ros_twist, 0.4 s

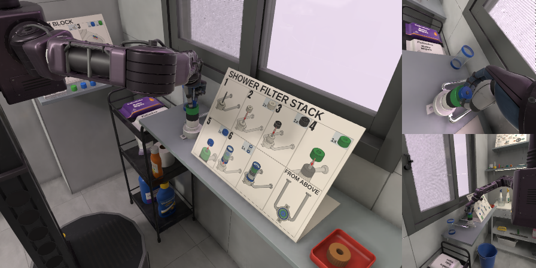R 459 -212 131, 0 0 -100, 78 62 0, 23, tips 11 22 104, 20 57 105, 5 57 105, -8 34 50, -18 33 46. Base. Camera -23 -885 587, 50 64 -58, 79 -61 -1

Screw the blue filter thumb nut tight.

twist: {linear: {x: 0.002, y: 0.002, z: -0.001}, angular: {x: 0.01, y: 0.00, z: -1.66}}
gripper: {position: 0.008}
thumb: {thumb_x: 0.000, thumb_y: 0.000, thumb_z: 0.000}
index: {index_x: 0.000, index_y: 0.000, index_z: 0.000}
middle: {middle_x: 0.000, middle_y: 0.000, middle_z: 0.000}
ring: {ring_x: 0.000, ring_y: 0.002, ring_z: -0.005}
little: {little_x: 0.000, little_y: 0.003, little_z: -0.005}
cmd_vel: {linear: {x: 0.000, y: 0.000}, angular: {z: 0.000}}
